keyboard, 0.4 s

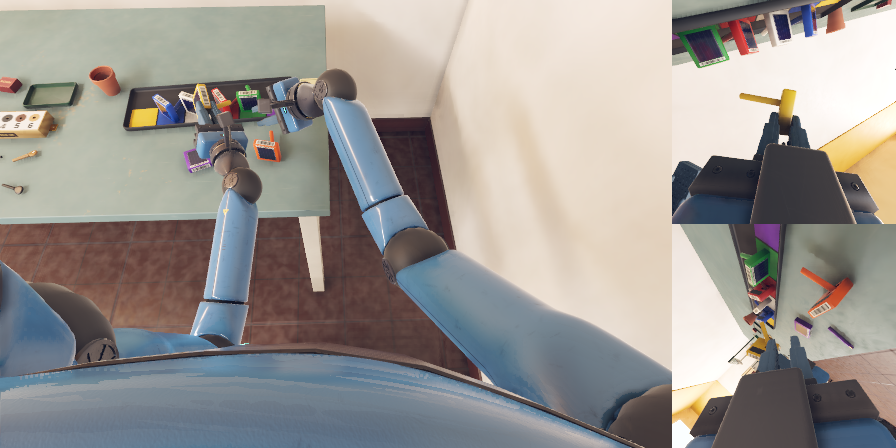R -160 580 561, -71 61 35, 31 72 -62, 20. L -280 571 568, -45 0 89, -80 -43 -41, 17. Camera 733, 0 89 45, 100 0 0

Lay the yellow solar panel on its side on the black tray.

R> a22 r21 s12 i6 q8 j1 L> a96 r6 w26 i4 q11 l9 x8
